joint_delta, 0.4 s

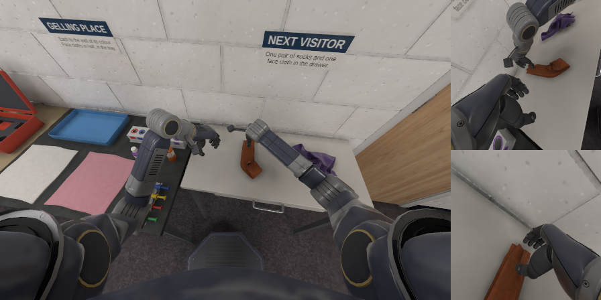R joints 27 45 -70 77 11 -70 55, 598 -122 844, 3 -1 -100, 98 -17 3, 50, tips 15 14 124, 21 79 125, 4 80 125, -13 80 121, -28 81 109. L joints 25 32 -43 108 38 -94 -14, 455 66 962, -1 0 -100, -66 75 0, 45, tips 15 -17 124, 21 -77 125, 4 -77 125, -13 -77 122, -28 -80 109. Torso joints 609. Base. Head 0 55. Camera 106 0 1460, 57 0 -82, 0 -100 0

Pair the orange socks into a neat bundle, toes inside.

R487483492455480547515499t500500500i500500500m500500500r500499500l500500500 L500500500499500501499499t500500500i500500500m500500500r500500500l500500500 B500500500
